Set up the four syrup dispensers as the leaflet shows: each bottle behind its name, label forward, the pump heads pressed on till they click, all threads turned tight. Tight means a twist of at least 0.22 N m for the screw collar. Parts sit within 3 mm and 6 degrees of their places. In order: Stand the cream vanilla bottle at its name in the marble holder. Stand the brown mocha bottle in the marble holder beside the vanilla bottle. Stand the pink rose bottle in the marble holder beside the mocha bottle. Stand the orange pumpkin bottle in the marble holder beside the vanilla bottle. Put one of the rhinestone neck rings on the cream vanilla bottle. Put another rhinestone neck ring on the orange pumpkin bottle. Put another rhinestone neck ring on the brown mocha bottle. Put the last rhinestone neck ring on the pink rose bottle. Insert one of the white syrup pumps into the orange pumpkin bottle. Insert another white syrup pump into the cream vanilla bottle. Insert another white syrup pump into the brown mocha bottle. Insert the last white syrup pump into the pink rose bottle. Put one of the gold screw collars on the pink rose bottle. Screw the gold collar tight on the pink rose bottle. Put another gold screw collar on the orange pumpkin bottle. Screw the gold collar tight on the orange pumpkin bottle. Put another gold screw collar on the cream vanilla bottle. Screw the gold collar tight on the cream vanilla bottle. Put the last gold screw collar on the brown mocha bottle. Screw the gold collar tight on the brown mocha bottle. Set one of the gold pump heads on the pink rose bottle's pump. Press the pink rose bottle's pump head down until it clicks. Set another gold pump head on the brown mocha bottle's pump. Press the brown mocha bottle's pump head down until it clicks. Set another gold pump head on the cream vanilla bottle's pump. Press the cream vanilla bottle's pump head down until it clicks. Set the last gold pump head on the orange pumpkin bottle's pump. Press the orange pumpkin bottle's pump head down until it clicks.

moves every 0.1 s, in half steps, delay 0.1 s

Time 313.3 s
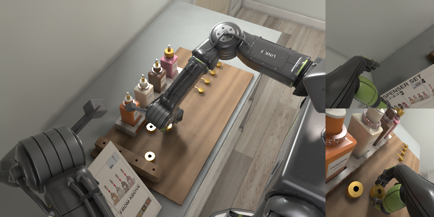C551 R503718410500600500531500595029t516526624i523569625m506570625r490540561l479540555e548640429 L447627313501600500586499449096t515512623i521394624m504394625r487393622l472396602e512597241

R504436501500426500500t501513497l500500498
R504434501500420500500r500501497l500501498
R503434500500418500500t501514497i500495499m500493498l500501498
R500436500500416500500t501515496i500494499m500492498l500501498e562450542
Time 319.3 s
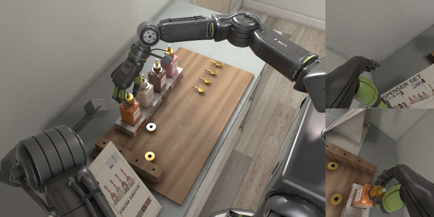C551 R472687416497600501424498435028t516527624i524568625m506571625r490543556l478542551e563641445 L447627313501600500586499449096t515512623i521394624m504394625r487393622l472396602e512597241

R503500500496574499500
R503502500499572499500
R503502500499572499500i499493498
R503502500499572499500e484482485
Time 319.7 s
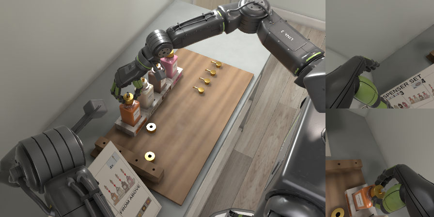C551 R472687416497600500401497485027t516527624i524568625m506571625r490543556l478542551e568630447 L447627312501600500586499449096t515512623i521394624m504394625r487393622l472396602e512597241

R503502503500576497500
R503502503500586497500
R501502501500594497500
R501504501500598497500
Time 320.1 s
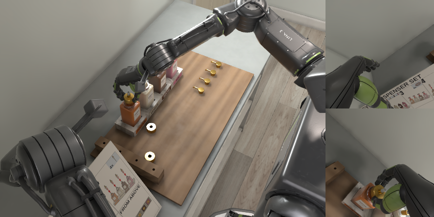C551 R472687416498600500410498544027t516527624i524568625m506571625r490543556l478542551e564625442 L447627313501600500586499449096t515512623i521394624m504394625r487393622l472396602e512597241

R503504503500598497500
R503502503500598497500e437504427
R504504501498598496500
R504502501498598496500
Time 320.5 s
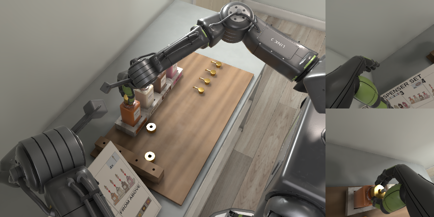C551 R471687416498600500463499593027t516527624i524568625m506570625r490543556l478542551e551624429 L447627312501600500586499449096t515512623i521394624m504394625r487393622l472396602e512597241

R504502498500594497500
R504502498500582497500e451556421
R507502498500564497500t500510497i499496499m500494498
R508502500500536497500t500503500i500499500m500499500
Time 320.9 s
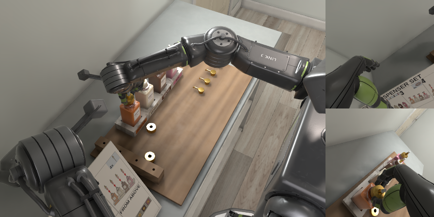C551 R471687416499600500527500596027t516527624i524568625m506570625r490543556l478542551e540632413 L447627312501600500586499449096t515512623i521394624m504394625r487393622l472396602e512597241

R507502498499512499500t500499500i500502500m500502500
R508502500499504499500t500497500i500504500m500504500
Rt500493500i500507500m500507500r500500501l500500501
Rt499491500i500508500r500499504l500498504
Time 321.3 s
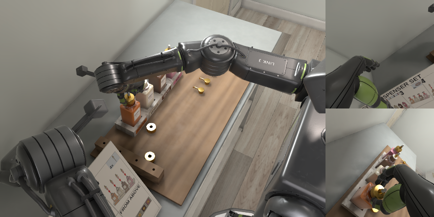C551 R471688416500600501538500593034t516523624i524571625m506573625r490543556l478542551e537635408 L447627313501600500586499449096t515512623i521394624m504394625r487393622l472396602e512597241

Ri500505500m500502500l501497504
Rt499497500r500498506l501499503
Rr500500504
Rt500501500r500501503l500500502
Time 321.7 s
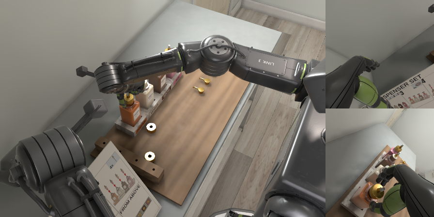C551 R471688416500600500538500593046t515516624i524577625m506577625r490541562l478540555e537635407 L447627313501600500586499449096t515512623i521394624m504394625r487393622l472396602e512597241

Rr500500502
Rr500500502l500500502
R506498500
Rr500500501l501500502
Rr500499501
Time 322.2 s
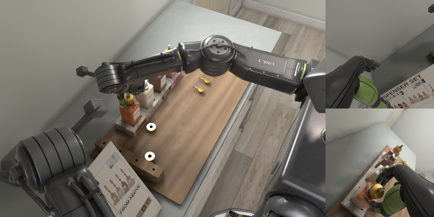C551 R472688416500600500538500593045t515517624i524577625m506577625r490541565l478540557e537635408 L447627313501600500586499449096t515512623i521394624m504394625r487393622l472396602e512597241

R504496501
Rr500499501l500499501
hold
hold
R503498503500502500500
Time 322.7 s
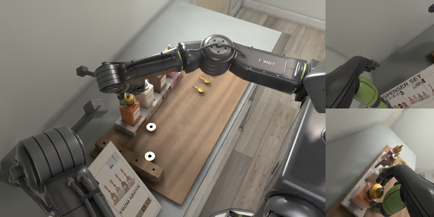C551 R472688416500600500538500593045t515517624i524577625m506577625r490540566l478539559e537635408 L447627313501600500586499449096t515512623i521394624m504394625r487393622l472396602e512597241

R500498503
R500498503499480501500
R501498501499450501500
R504496504500426500500e535490577
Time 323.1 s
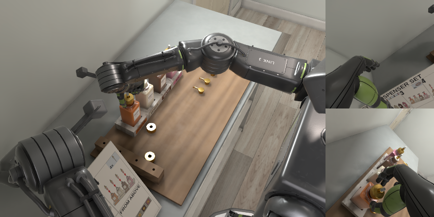C551 R471688416500600500527500596045t515517624i524577625m506577625r490540566l478539560e538635409 L447627312501600500586499449096t515512623i521394624m504394625r487393622l472396602e512597241

R506498500500410500500
R506498500499404501500
R504496498499402501500
R503498500499400501500
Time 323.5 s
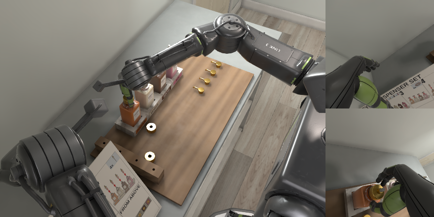C551 R471688417500600500469500595045t515517624i524577625m506577625r490540566l478539560e548632428 L447627313501600500586499449096t515512623i521394624m504394625r487393622l472396602e512597241

R503498500499400501500
R503498500497400500500
R503498500497402500500e549514544
R504498501499408501500
